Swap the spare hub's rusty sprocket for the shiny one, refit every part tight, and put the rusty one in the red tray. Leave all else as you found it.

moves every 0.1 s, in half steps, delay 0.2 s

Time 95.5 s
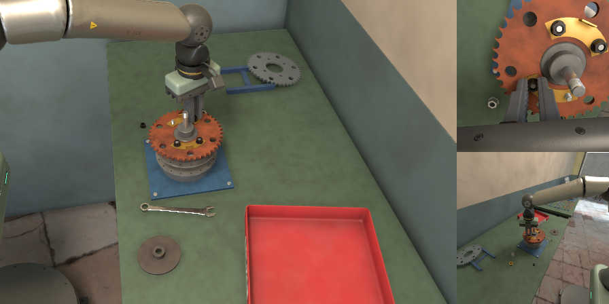C547 R488669433500600500438500422011e413588386

R498500500500392502500
R498500500500392502500
R498500500500392500500
R498500500500392500500e518520472
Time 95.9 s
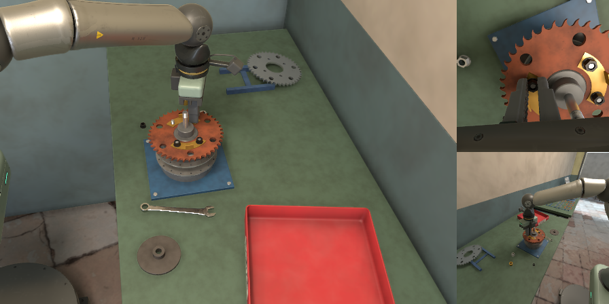C547 R488669433500600500514500401011e416591380

R498500498500392500500
R500500498500392500500
R498500498498394500500e520524476
R500500498498394500500
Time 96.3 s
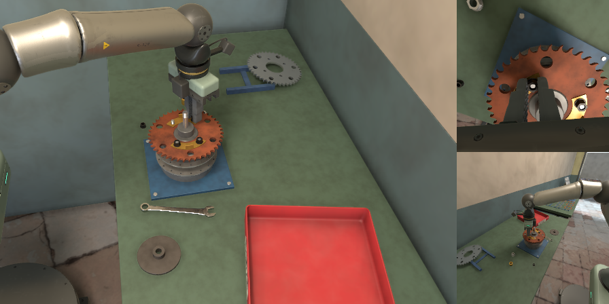C547 R488669433500600500582500443011e420596375

R500500498500392500500
R500500498500392500500
R500500498498392500500e520530478
R500500498498392500500
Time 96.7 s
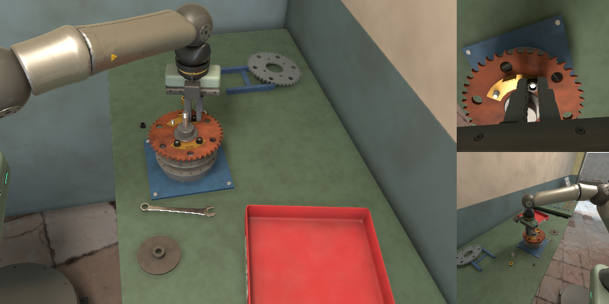C547 R488669433500600500598500521011e423601369

R500500498500398500500
R500500498500420500500
R500500498500446500500e512518490
R500500500500474500500
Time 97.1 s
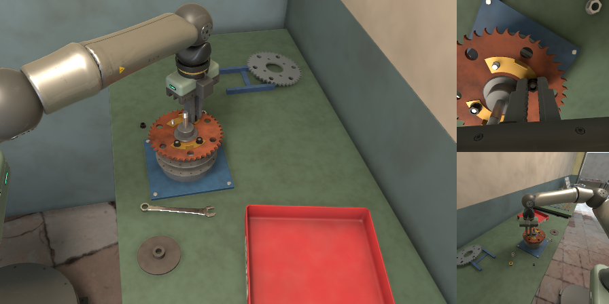C547 R487669433500600500555500583011e427607366

R500500500500492500500
hold
hold
R500500498500500500510
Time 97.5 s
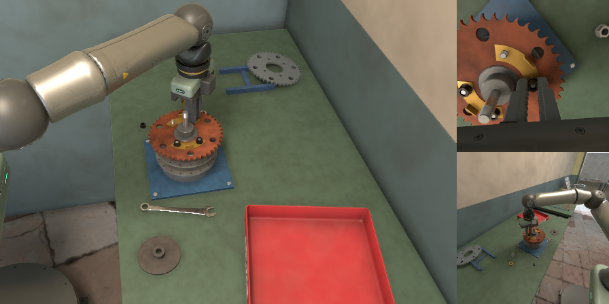C547 R487669433500600500540500592011e428608365

R500500498500500500506
hold
R500500502
R500494502500510500500
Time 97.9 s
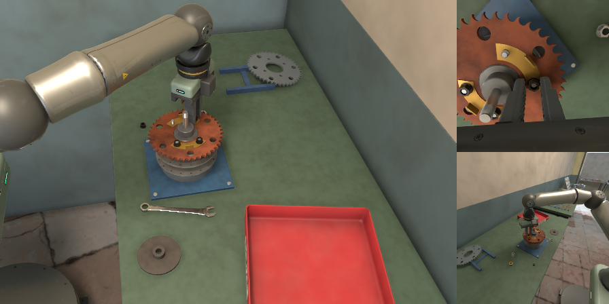C547 R488669432500600500540500592017e428608364

R500486500500524500500
R500486500500550500500
R500494500500582500500e486478514
R500498500500602500500
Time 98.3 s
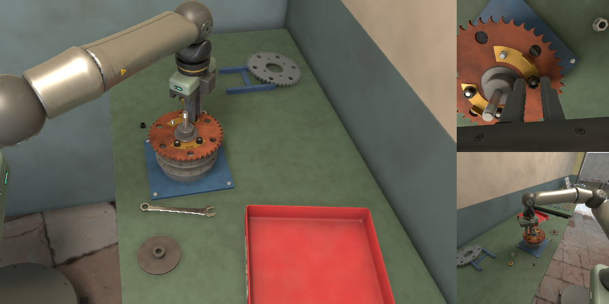C547 R488667433500600500557500582017e426605366

R500500500500608500500
R498500502500608500500e482472522
R500500500500608500500
R500500500500608500500
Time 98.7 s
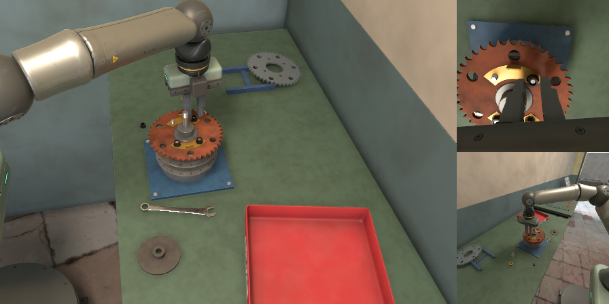C547 R487667433500600500599500516017e422599370

R500498502500608500500e484478524
R500500500500610500500
R500500498500610500500
R498498500500608500500e484482524
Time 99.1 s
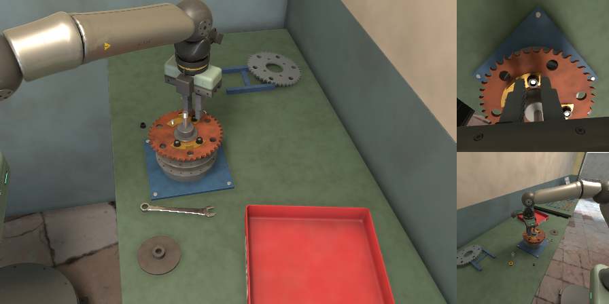C547 R488667433500600500579500438017e418594376

R500500500500608500500
R502502500500608500500
R500498502500608500500
R500500500500608500500e488488520
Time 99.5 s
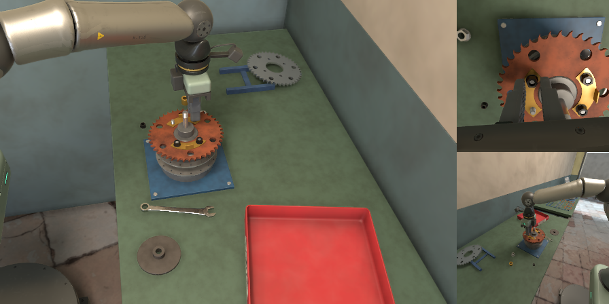C547 R488667433500600500508500400017e415590382

R500500500500608500500
R500500498500608500500
R500498500500608498500
R500500500500608500500e488492520
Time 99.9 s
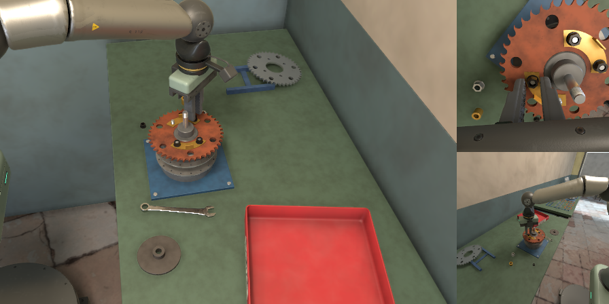C547 R488667433500600500433500426017e412588387

R500500500500608500500
R500500498500608500500
R500500502500608500500
R500502500500608500500e492496518
